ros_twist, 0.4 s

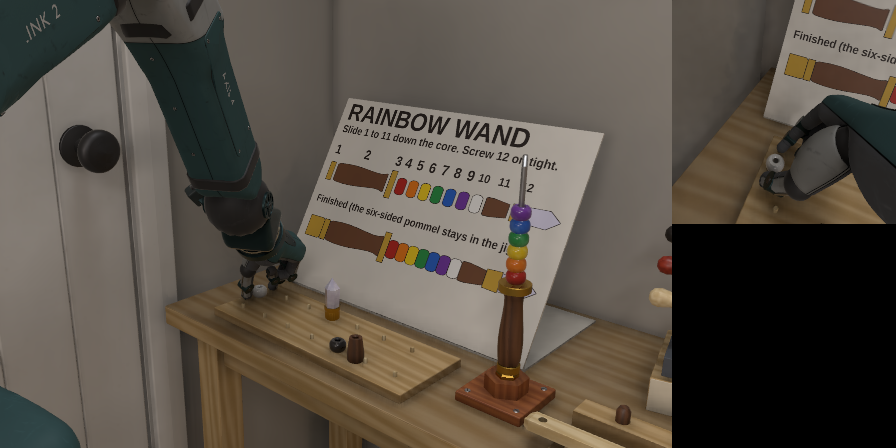R 750 95 27, 24 44 -87, 88 -48 0, 17, tips 16 24 125, 15 69 126, 6 44 75. Camera -128 -325 434, 90 32 -31, 33 -94 0

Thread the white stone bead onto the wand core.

twist: {linear: {x: 0.000, y: 0.000, z: 0.000}, angular: {x: 0.00, y: 0.00, z: 0.00}}
gripper: {position: 0.006}
thumb: {thumb_x: -0.002, thumb_y: 0.020, thumb_z: 0.000}
index: {index_x: 0.000, index_y: -0.024, index_z: 0.000}
middle: {middle_x: 0.000, middle_y: 0.000, middle_z: 0.000}
